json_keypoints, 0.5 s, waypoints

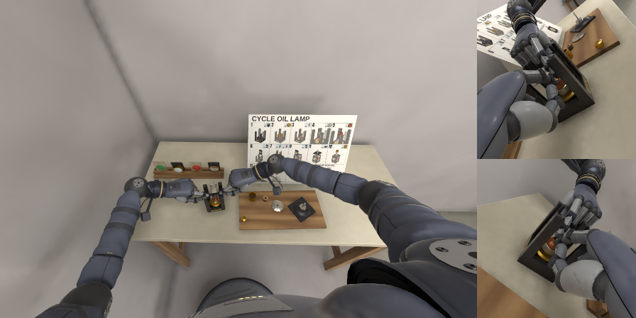R 484 -73 38, 2 38 -92, 5 92 38, 0, tips 33 78 94, 29 107 122, 5 40 64, -10 37 59, -22 38 55. L 487 70 37, 0 -38 -92, -1 92 -38, 0, tips 32 -78 95, 29 -109 121, 5 -40 64, -10 -38 59, -22 -37 55. Camera 124 -17 708, 61 -14 -78, -22 -97 0
{"right": {"points": [481.7, -118.7, 149.3, 483.2, -82.0, 34.6, 484.2, -63.6, 42.3], "thumb": [32.6, 77.9, 94.4], "index": [28.7, 107.2, 122.4], "middle": [5.4, 40.0, 64.0], "ring": [-10.0, 37.4, 59.0], "little": [-22.0, 37.5, 54.6]}, "left": {"points": [486.6, 116.2, 147.8, 487.0, 79.6, 33.1, 487.3, 61.1, 40.7], "thumb": [32.4, -78.2, 94.6], "index": [28.9, -109.3, 121.2], "middle": [5.2, -40.0, 64.3], "ring": [-10.0, -38.0, 58.9], "little": [-21.9, -37.5, 54.7]}}

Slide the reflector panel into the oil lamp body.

{"right": {"points": [482.0, -121.0, 165.5, 483.7, -85.9, 50.3, 484.7, -67.3, 57.7], "thumb": [32.6, 78.3, 94.1], "index": [28.6, 109.4, 121.5], "middle": [5.4, 40.0, 63.9], "ring": [-10.1, 36.7, 59.4], "little": [-21.8, 38.2, 55.4]}, "left": {"points": [486.6, 119.3, 163.9, 487.2, 84.1, 48.7, 487.5, 65.6, 56.1], "thumb": [32.8, -78.2, 94.3], "index": [28.9, -108.9, 122.1], "middle": [5.1, -40.1, 64.7], "ring": [-10.1, -37.4, 59.0], "little": [-22.1, -36.9, 54.7]}}
